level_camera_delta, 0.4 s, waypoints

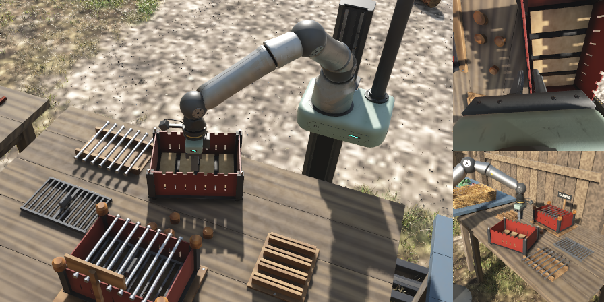R -61 1028 1040, 0 100 0, 0 0 100, 20. Base. Camera 1189, 2 68 73, 100 -3 0

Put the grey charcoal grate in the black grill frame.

R500500500500500500500 B500485500
